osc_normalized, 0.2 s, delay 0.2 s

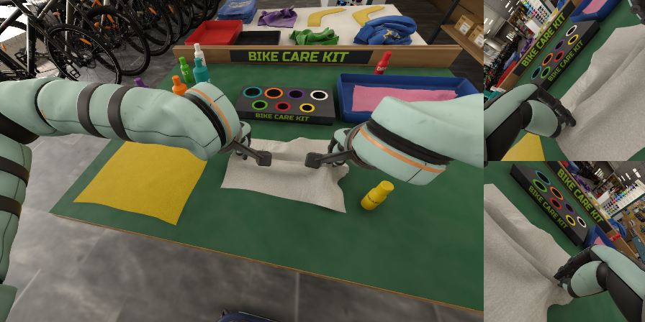R 527 -86 38, 0 0 -100, 100 -2 0, 0, tips 10 44 101, 19 45 105, 3 52 103. L 524 101 37, 0 0 -100, -100 4 0, 0, tips 11 -46 99, 17 -35 101, 3 -52 105. Base. Camera 272 21 359, 58 20 -79, 21 -97 -9

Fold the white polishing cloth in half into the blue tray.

[0.000, 0.000, 0.000, 0.000, 0.000, 0.000, 1.00, 0.000, 0.000, 0.000, 0.000, 0.000, 0.000, 0.000, 0.000, 0.000, 0.000, -0.001, 0.003, 0.000, 0.000, 0.000, 1.00, 0.000, 0.000, 0.000, -0.003, 0.008, -0.006, 0.000, 0.000, 0.000, 0.000, 0.000, 0.000]
